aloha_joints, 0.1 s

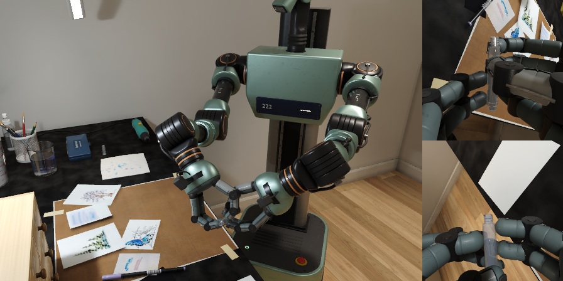R joints 64 -7 49 34 -85 103, 752 -17 104, 34 64 -69, 10 -75 -65, 10, tips 0 -17 130, 12 10 131, -12 11 131. L joints 71 -7 34 45 -89 88, 721 -12 105, 11 -75 -65, -30 -65 70, 8, tips 0 13 146, 12 -13 147, -12 -12 147. Torso joints 471. Camera 1315 173 568, -85 -33 -41, -37 93 0
[1.245, -0.125, 0.594, 0.781, -1.559, 1.530, 0.06, 0.000, 0.013, 0.146, 0.012, -0.013, 0.147, -0.012, -0.012, 0.147, 1.123, -0.129, 0.858, 0.596, -1.481, 1.804, 0.08, 0.000, -0.017, 0.130, 0.012, 0.010, 0.131, -0.012, 0.011, 0.131, 0.471]

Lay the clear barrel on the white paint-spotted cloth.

[1.245, -0.125, 0.594, 0.781, -1.558, 1.530, 0.04, 0.000, 0.011, 0.146, 0.012, -0.012, 0.148, -0.012, -0.011, 0.147, 1.123, -0.129, 0.859, 0.596, -1.481, 1.804, 0.06, 0.000, -0.014, 0.129, 0.012, 0.011, 0.131, -0.012, 0.011, 0.130, 0.471]
